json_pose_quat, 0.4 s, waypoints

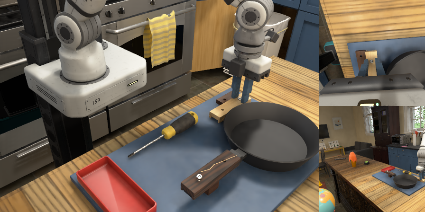R 564 146 46, 1 -1 -100, 100 -8 1, 20. Camera 896 -503 508, -57 59 -58, 72 70 0
{"arm": {"position": [0.564, 0.146, 0.046], "rotation": [0.004, 0.735, 0.678, 0.000], "gripper": 0.020}}

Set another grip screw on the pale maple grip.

{"arm": {"position": [0.565, 0.142, 0.086]}}
